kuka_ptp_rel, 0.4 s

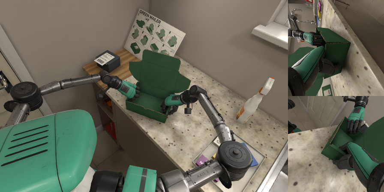R joints 110 63 -111 84 130 -65 -68, 523 -287 935, -2 -2 -100, 21 98 -3, 4, tips 15 44 123, 20 62 125, 4 63 125, -13 63 121, -28 62 109. L joints 96 23 -95 78 111 -40 -87, 602 -72 944, 60 -21 -77, 43 90 9, 3, tips 17 -37 124, 23 -57 126, 4 -54 124, -13 -50 121, -27 -52 109. Torso joints 238. Base. Camera -49 -207 1708, 65 7 -76, 17 -98 5

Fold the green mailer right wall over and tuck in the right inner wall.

R: PTP_REL {A1 0.41, A2 3.57, A3 1.26, A4 4.40, A5 -1.91, A6 3.82, A7 -1.50}
R: GRIP(0.0)
R: SET_thumb({thumb_x -1.9, thumb_y -10.7, thumb_z 7.0})
R: SET_index({index_x 0.4, index_y 5.7, index_z 2.7})
R: SET_middle({middle_x 0.2, middle_y 2.5, middle_z 1.0})
R: SET_ring({ring_x -0.1, ring_y 0.7, ring_z 1.0})
R: SET_little({little_x -0.1, little_y 0.9, little_z 1.0})
L: PTP_REL {A1 -0.02, A2 0.02, A3 -0.03, A4 0.06, A5 -0.03, A6 0.05, A7 0.03}
L: GRIP(0.0)
